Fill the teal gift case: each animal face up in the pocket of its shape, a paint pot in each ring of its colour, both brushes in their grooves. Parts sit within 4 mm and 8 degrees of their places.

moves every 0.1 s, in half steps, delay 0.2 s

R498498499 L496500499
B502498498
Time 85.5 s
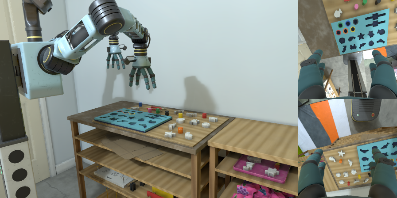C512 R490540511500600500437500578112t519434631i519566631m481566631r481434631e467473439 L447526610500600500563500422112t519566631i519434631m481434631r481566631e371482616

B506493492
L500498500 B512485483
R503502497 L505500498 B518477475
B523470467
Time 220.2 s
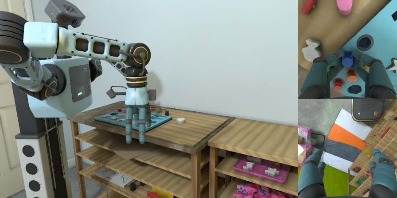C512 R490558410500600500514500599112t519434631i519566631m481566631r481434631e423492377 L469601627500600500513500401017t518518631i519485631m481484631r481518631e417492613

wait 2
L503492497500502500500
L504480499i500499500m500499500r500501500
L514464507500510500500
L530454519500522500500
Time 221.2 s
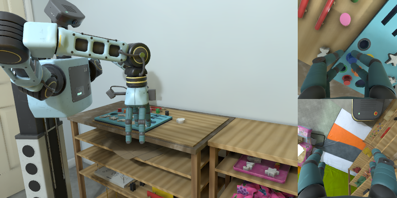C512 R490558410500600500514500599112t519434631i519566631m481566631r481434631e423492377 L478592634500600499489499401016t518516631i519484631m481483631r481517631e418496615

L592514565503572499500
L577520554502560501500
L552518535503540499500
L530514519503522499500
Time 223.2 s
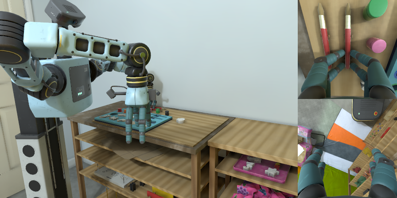C512 R490558410500600500514500599112t519434631i519566631m481566631r481434631e423492377 L497605650501600500438501421010t518513631i519487631m481487631r481514631e434519621

hold
Li500508497m500507497r500493497
Lr500493498
L503502497
L503492497
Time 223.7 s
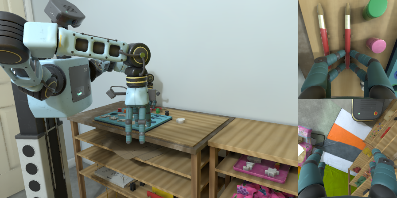C512 R490558410500600500514500599112t519434631i519566631m481566631r481434631e423492377 L497606650500600500438501421008t518512630i519488630m481488630r481513630e434519621

L503478497
L502452488
L503434473
L504442444
L508466416
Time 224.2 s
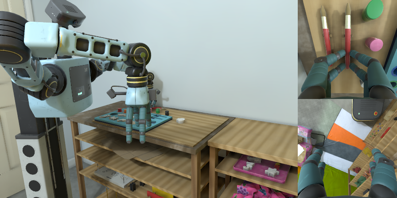C512 R490558411500600500514500599112t519434631i519566631m481566631r481434631e423492377 L498600649500600501438501421008t518512630i519488630m481488630r481512630e432515621

L508488391
L511498377
L511502370497500501500
L509502370
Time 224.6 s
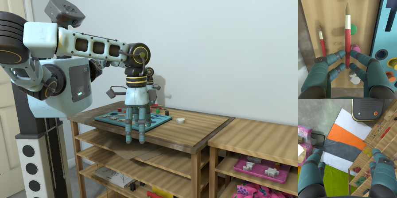C512 R490558410500600500514500599112t519434631i519566631m481566631r481434631e423492377 L499594631500600501438501421008t518512630i519488630m481488630r481512630e429510620

L508508378
L507514393
L508526422
L505532453
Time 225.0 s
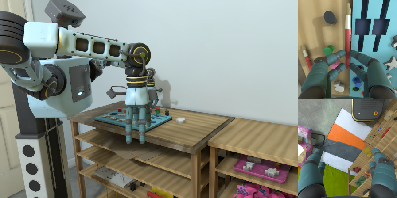C512 R490558410500600500514500599112t519434631i519566631m481566631r481434631e423492377 L500594611500600501438501421008t518512630i519488630m481488630r481512630e432512620

L503530478
L503522491
hold
L503506497
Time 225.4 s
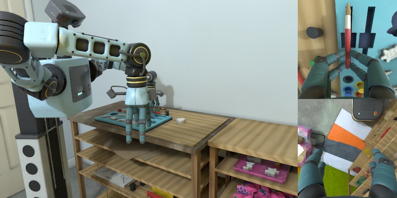C512 R490558410500600500514500599112t519434631i519566631m481566631r481434631e423492377 L501599603500600500438500421008t518512630i519488630m481488630r481512630e434516620

hold
hold
L503506497
L503508497
L503510497
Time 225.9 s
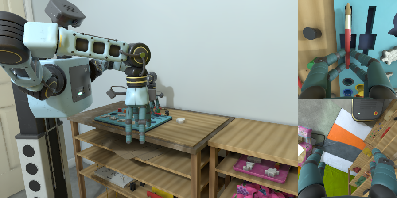C512 R490558410500600500514500599112t519434631i519566631m481566631r481434631e423492377 L501600603500600500438500421008t518512630i519488630m481488630r481512630e434517620

L501510496i500505499m500504499r500495498
Lt500499500i500502500m500502500r500498500
Lt500501500i500499500m500499500r500501500
Lt500503500i500498500m500498500r500503500
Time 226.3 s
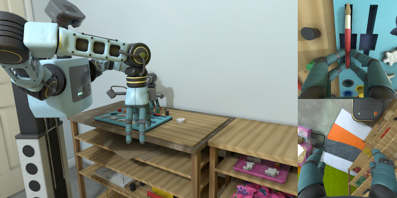C512 R490558410500600500514500599112t519434631i519566631m481566631r481434631e423492377 L501601603500600500438500421009t518513631i519488631m481488631r481513631e434517620

hold
Li500498500
Lm500499500
Lm500499500
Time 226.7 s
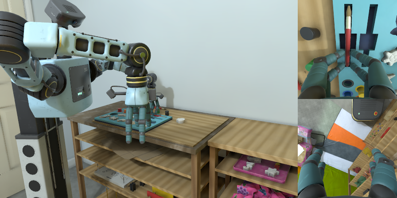C512 R490558410500600500514500599112t519434631i519566631m481566631r481434631e423492377 L501601603500600500438500421013t518515630i519486631m481486631r481515631e434517620

hold
hold
L503492497
L504480499
L506464513t500501500i500499500m500499500r500501500
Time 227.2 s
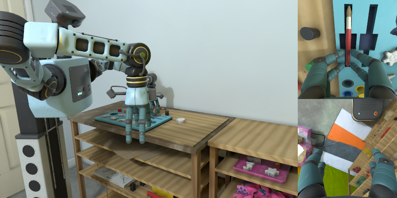C512 R490558410500600500514500599112t519434631i519566631m481566631r481434631e423492377 L501601603500600500438500421014t518515630i519485631m481485631r481515631e434517620

L509456535e479476499
L516464569i500499500
L523480599i500499500m500499500
L526494621
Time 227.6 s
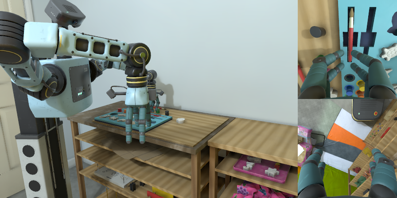C512 R490558410500600500514500599112t519434631i519566631m481566631r481434631e423492377 L502594608500600500438500421015t518516630i519485631m481485631r481516631e432514620

L529502632
L529504637
L529508637
L526514623
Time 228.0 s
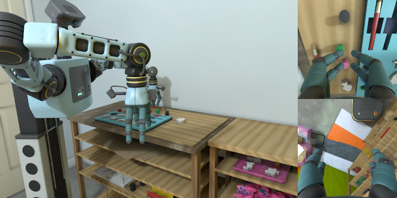C512 R490558410500600500514500599112t519434631i519566631m481566631r481434631e423492377 L506593634500600499438499421016t518516630i519484631m481484631r481516631e435519620

L520522602
L513522566
L509516535
L504508512
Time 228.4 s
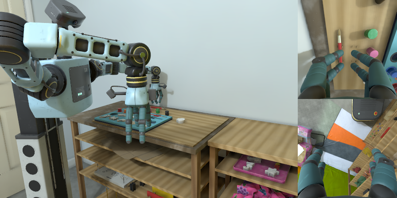C512 R490558410500600500514500599112t519434631i519566631m481566631r481434631e423492377 L510595654500600498438499421016t518516630i519484631m481484631r481516631e443530619

hold
L501504498502502501500
hold
hold
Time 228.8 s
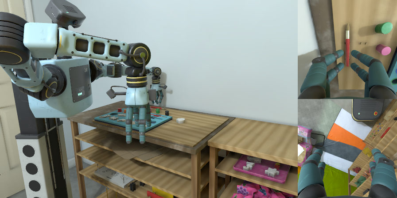C512 R490558410500600500514500599112t519434631i519566631m481566631r481434631e423492377 L510596656500600500438500421016t518516630i519484631m481484631r481516631e444532618

L501516496
L502528494
L501542496
L501544496
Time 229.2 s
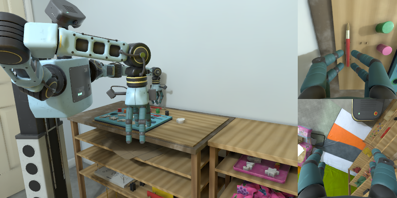C512 R490558410500600500514500599112t519434631i519566631m481566631r481434631e423492377 L510598656500600500438500422016t518516630i519484631m481484631r481516631e445533618

L501538496
L501526496t500496500i500505500m500504500r500496500
L501516496
Lm500504500
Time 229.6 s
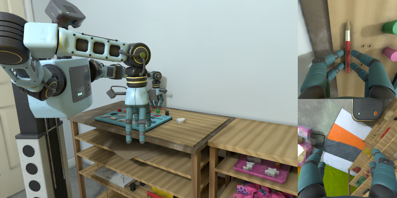C512 R490558410500600500514500599112t519434631i519566631m481566631r481434631e423492377 L510605656500600500438500422016t518516630i519484631m481484631r481516631e446536617

L499506496t500499500i500503499m500503499r500498499
Lt500496498i500509496m500507497r500493497
hold
Li500509497m500507498r500493498
